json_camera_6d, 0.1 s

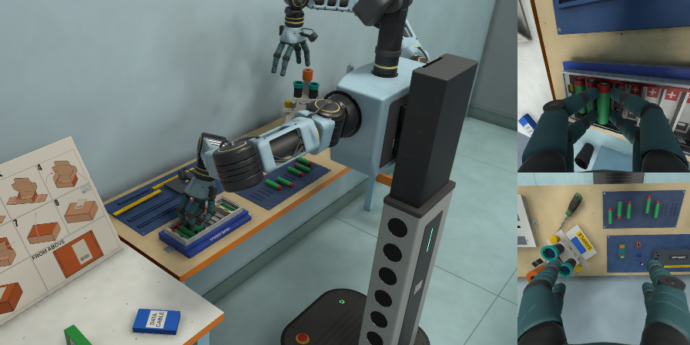R 107 -351 1750, -3 86 51, -66 36 -66, 112, tips 19 -66 131, 19 66 131, -19 66 131, -19 -66 131. L -179 139 1452, -25 94 24, 60 -4 80, 12, tips 19 14 130, 19 -14 130, -19 -15 131, -19 13 131. Base. Camera 901, 3 -86 -51
{"right": {"position": [0.107, -0.351, 1.750], "rotation": [0.750, 0.356, -0.557, -0.661, 0.363, -0.657], "gripper": 0.112, "thumb": [0.019, -0.066, 0.131], "index": [0.019, 0.066, 0.131], "middle": [-0.019, 0.066, 0.131], "ring": [-0.019, -0.066, 0.131]}, "left": {"position": [-0.179, 0.139, 1.452], "rotation": [-0.761, -0.342, 0.552, 0.599, -0.043, 0.799], "gripper": 0.012, "thumb": [0.019, 0.014, 0.130], "index": [0.019, -0.014, 0.130], "middle": [-0.019, -0.015, 0.131], "ring": [-0.019, 0.013, 0.131]}, "base": [0.000, 0.000, 0.000]}

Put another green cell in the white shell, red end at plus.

{"right": {"position": [0.107, -0.351, 1.750], "rotation": [0.750, 0.356, -0.558, -0.661, 0.363, -0.657], "gripper": 0.112, "thumb": [0.019, -0.066, 0.131], "index": [0.019, 0.066, 0.131], "middle": [-0.019, 0.066, 0.131], "ring": [-0.019, -0.066, 0.131]}, "left": {"position": [-0.179, 0.142, 1.453], "rotation": [-0.761, -0.342, 0.551, 0.600, -0.047, 0.799], "gripper": 0.015, "thumb": [0.019, 0.016, 0.130], "index": [0.019, -0.016, 0.130], "middle": [-0.019, -0.017, 0.131], "ring": [-0.019, 0.015, 0.131]}, "base": [0.000, 0.000, 0.000]}
